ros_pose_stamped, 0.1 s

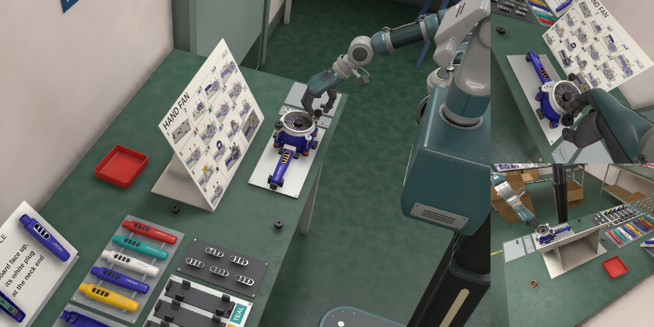R 376 -411 861, -3 -3 -100, 88 48 -4, 28, tips 15 25 125, 24 68 125, 7 68 126, -10 40 66, -21 39 59. Base. Camera 184 906 1963, 21 -66 -72, -94 -35 5
pose: {position: {x: 0.3761, y: -0.4105, z: 0.8610}, orientation: {x: -0.512, y: -0.859, z: 0.020, w: 0.008}}
gripper: {position: 0.0282}
thumb: {thumb_x: 0.0152, thumb_y: 0.0249, thumb_z: 0.1245}
index: {index_x: 0.0235, index_y: 0.0682, index_z: 0.1253}
middle: {middle_x: 0.0065, middle_y: 0.0679, middle_z: 0.1257}
ring: {ring_x: -0.0099, ring_y: 0.0400, ring_z: 0.0659}
little: {little_x: -0.0211, little_y: 0.0393, little_z: 0.0595}
base: {forward: 0.0000, left: 0.0000, turn_left: 0.000}

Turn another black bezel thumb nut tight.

pose: {position: {x: 0.3760, y: -0.4097, z: 0.8613}, orientation: {x: -0.375, y: -0.927, z: 0.020, w: 0.009}}
gripper: {position: 0.0283}
thumb: {thumb_x: 0.0153, thumb_y: 0.0248, thumb_z: 0.1245}
ring: {ring_x: -0.0099, ring_y: 0.0399, ring_z: 0.0659}
little: {little_x: -0.0207, little_y: 0.0393, little_z: 0.0595}
base: {forward: 0.0000, left: -0.0001, turn_left: 0.000}
